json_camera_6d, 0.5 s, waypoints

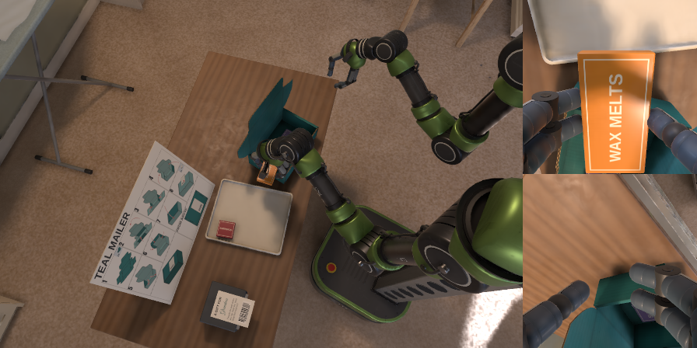R 256 -332 1234, -35 43 83, 58 80 -17, 31, tips 0 -25 145, 12 24 147, -12 24 146. L 29 -17 1156, 1 38 93, -91 -39 17, 47, tips 0 37 145, 12 -28 147, -12 -26 146. Base. Camera 1197, -1 -37 -93
{"right": {"position": [0.256, -0.332, 1.234], "rotation": [0.736, -0.421, 0.530, 0.577, 0.799, -0.168], "gripper": 0.031, "thumb": [0.000, -0.025, 0.145], "index": [0.012, 0.024, 0.147], "middle": [-0.012, 0.024, 0.146]}, "left": {"position": [0.029, -0.017, 1.156], "rotation": [-0.422, 0.842, -0.337, -0.907, -0.387, 0.169], "gripper": 0.047, "thumb": [0.000, 0.037, 0.145], "index": [0.012, -0.028, 0.147], "middle": [-0.012, -0.026, 0.146]}, "base": [0.000, 0.000, 0.000]}

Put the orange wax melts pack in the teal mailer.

{"right": {"position": [0.257, -0.332, 1.234], "rotation": [0.736, -0.421, 0.531, 0.577, 0.799, -0.167], "gripper": 0.031, "thumb": [0.000, -0.024, 0.145], "index": [0.012, 0.023, 0.146], "middle": [-0.012, 0.023, 0.146]}, "left": {"position": [0.078, -0.131, 1.226], "rotation": [-0.550, 0.778, -0.303, -0.835, -0.506, 0.214], "gripper": 0.032, "thumb": [0.000, 0.024, 0.143], "index": [0.012, -0.017, 0.144], "middle": [-0.012, -0.016, 0.144]}, "base": [0.000, 0.000, 0.000]}
